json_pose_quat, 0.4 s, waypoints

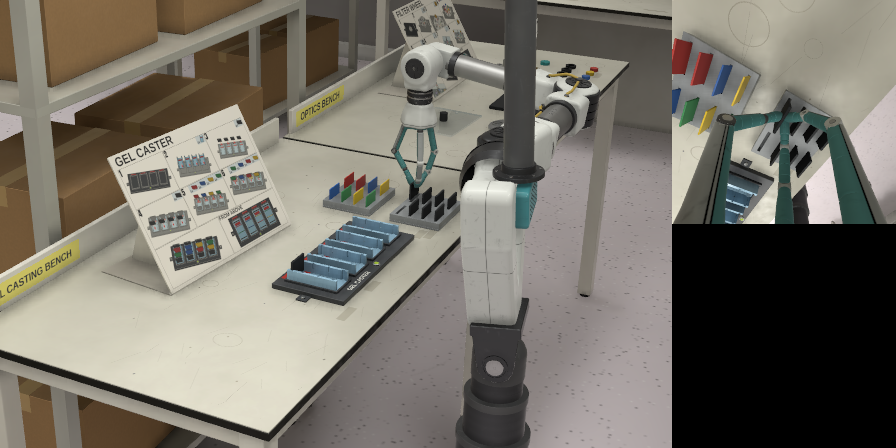R 292 -632 959, 0 0 -100, -98 19 0, 0, tips 0 -8 198, 3 3 199, -4 4 198. Base. Camera -172 1802 1953, 24 -88 -41, -96 -27 1
{"arm": {"position": [0.292, -0.632, 0.959], "rotation": [0.001, 0.635, -0.773, 0.002], "gripper": 0.000, "thumb": [0.000, -0.008, 0.198], "index": [0.003, 0.003, 0.199], "middle": [-0.004, 0.004, 0.198]}, "base": [0.000, 0.000, 0.000]}

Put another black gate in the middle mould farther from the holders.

{"arm": {"position": [0.312, -0.572, 0.999], "rotation": [-0.002, 0.635, -0.773, -0.004], "gripper": 0.038, "thumb": [0.000, 0.016, 0.187], "index": [-0.027, -0.016, 0.180], "middle": [0.026, -0.015, 0.180]}}
